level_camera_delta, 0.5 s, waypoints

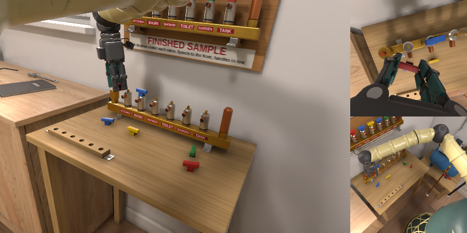R -189 219 746, 11 99 6, 51 -1 -86, 45. Camera 1131, 4 40 91, 100 -9 0

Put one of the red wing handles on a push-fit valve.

R530480532500438500491
